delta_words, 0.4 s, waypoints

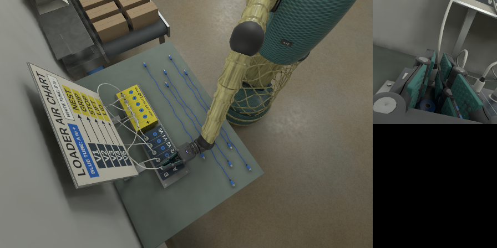R -64 899 120, -86 0 -51, -51 -1 86, 12. Base. Camera 1809, 4 94 34, 100 -4 0

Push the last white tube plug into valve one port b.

R tipright 1 open 15 B499500500
